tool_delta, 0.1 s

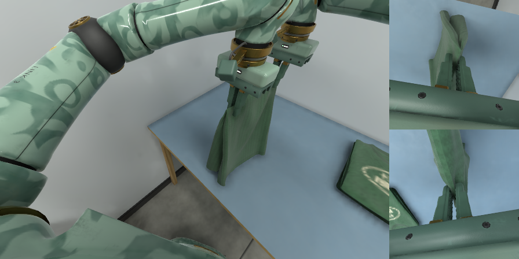R 243 237 404, 2 100 0, -65 1 76, 7. L 99 237 275, 0 100 -1, -65 0 76, 8. Base. Head 17 49. Camera 1389, 0 75 66, 100 0 0

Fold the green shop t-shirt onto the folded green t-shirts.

R500496478497499507498 L500504477497500507496 B500500500
